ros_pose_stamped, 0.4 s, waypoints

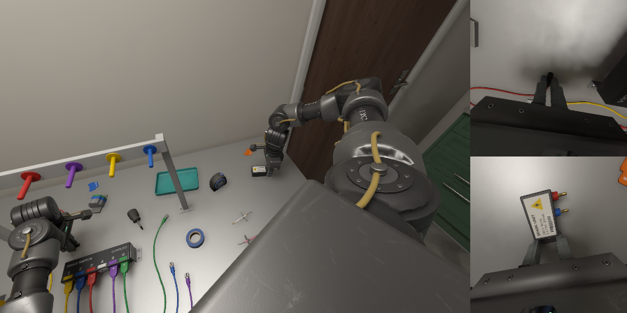R 388 -566 862, 2 3 -100, 76 -66 0, 29. L 662 160 863, 6 13 -99, -90 43 0, 10. Base. Head -46 46. Camera 106 -58 1533, 49 -50 -72, -72 -70 0
right_pose: {position: {x: 0.3880, y: -0.5659, z: 0.8623}, orientation: {x: -0.910, y: -0.415, z: -0.016, w: 0.007}}
right_gripper: {position: 0.0287}
left_pose: {position: {x: 0.6624, y: 0.1600, z: 0.8633}, orientation: {x: -0.530, y: 0.845, z: 0.039, w: 0.062}}
left_gripper: {position: 0.0097}
base: {forward: 0.0000, left: 0.0000, turn_left: 0.000}
head: {pan: -0.798, tilt: 0.798}

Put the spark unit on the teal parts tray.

right_pose: {position: {x: 0.3885, y: -0.5664, z: 0.8611}, orientation: {x: -0.910, y: -0.415, z: -0.015, w: 0.007}}
right_gripper: {position: 0.0000}
left_pose: {position: {x: 0.6610, y: 0.1611, z: 0.8612}, orientation: {x: -0.530, y: 0.845, z: 0.040, w: 0.062}}
left_gripper: {position: 0.0000}
